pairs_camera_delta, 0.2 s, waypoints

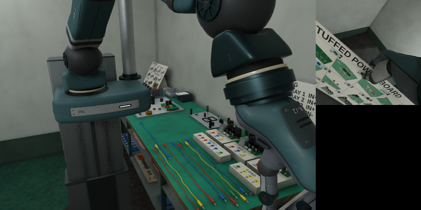R 135 125 263, -7 87 48, 53 44 -72, 0, tips 15 38 124, 20 50 125, 4 51 124. Base. Camera 1527, -3 -94 -33

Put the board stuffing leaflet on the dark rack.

position x=+9 y=+14 z=-12 rotation rx=+2.4 ry=-0.6 rz=+1.5 grip=+1 thumb thumb_x=+3 thumb_y=+24 thumb_z=-10 index index_x=+0 index_y=-19 index_z=-9 middle middle_x=+1 middle_y=-8 middle_z=-5 | base forward=+0 left=+0 turn_left=+0.0
